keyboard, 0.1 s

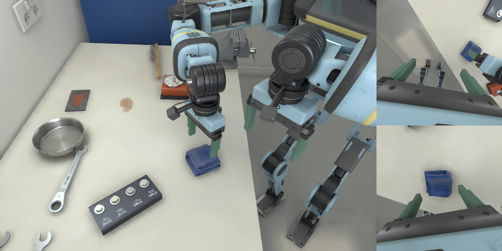R 47 573 524, 0 100 0, -58 0 82, 90. L 183 436 409, 0 100 0, -67 0 74, 110. Camera 662, 1 70 72, 100 -1 0

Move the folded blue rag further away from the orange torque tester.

R> d6 f8 s4 e3 x40
